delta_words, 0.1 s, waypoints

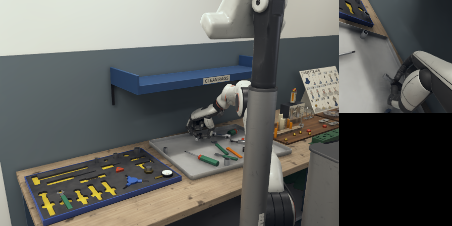R 146 584 1498, -3 98 19, -91 -10 41, 7, tips 24 46 154, 25 84 156, 9 64 89, -14 61 79, -31 59 72. Base. Camera 1436, 0 29 96, 100 1 0

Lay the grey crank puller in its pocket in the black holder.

R left 2 up 3 near 28 tipnear 1 cw 2 tipright 1 close 7t500508497i501492496m500500500r500500500l501500500 B500500500
